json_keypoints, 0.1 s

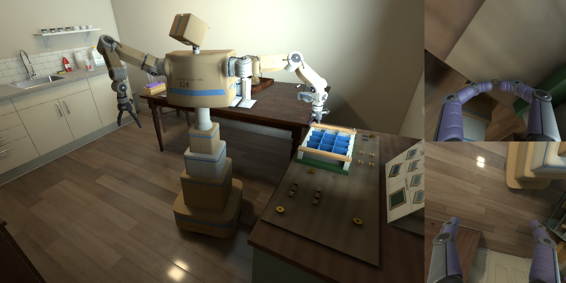R 295 -367 148, 0 0 -100, 0 100 0, 126, tips 0 -74 146, 0 74 147. L -89 716 10, 0 0 -100, 87 49 0, 9, tips 0 13 130, 0 -12 130. Base. Camera 1336 512 713, -82 -28 -49, -29 96 -6
{"right": {"points": [295.6, -366.6, 268.0, 295.3, -439.7, 148.0, 295.4, -293.6, 148.0], "thumb": [0.0, -74.4, 146.1], "index": [0.0, 73.6, 146.7]}, "left": {"points": [-89.7, 716.0, 130.4, -76.8, 723.2, 10.4, -102.1, 708.9, 10.4], "thumb": [0.0, 13.3, 130.0], "index": [0.0, -12.4, 130.4]}, "base": [0.0, 0.0, 0.000]}

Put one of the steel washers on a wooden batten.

{"right": {"points": [295.6, -366.5, 268.1, 295.3, -439.6, 148.2, 295.4, -293.5, 148.1]}, "left": {"points": [-89.5, 716.2, 131.7, -80.5, 721.2, 11.8, -97.9, 711.3, 11.7], "thumb": [0.0, 10.6, 128.7], "index": [0.0, -7.7, 128.1]}}
